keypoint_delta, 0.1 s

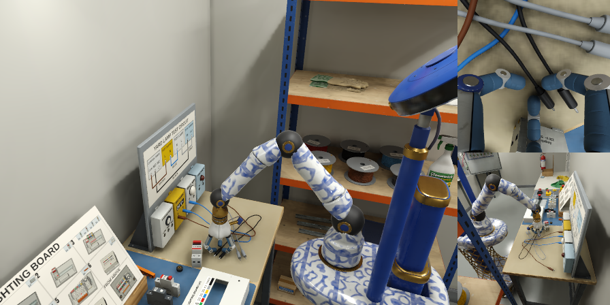R -22 1013 1103, 0 100 0, -4 0 -100, 25, tips 0 -21 133, 17 10 132, -18 11 132. Base. Camera 1013, 1 46 89, 100 -1 0

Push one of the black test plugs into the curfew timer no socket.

R500502500500500504499500495t500500500i501501501m500500501 B500500500
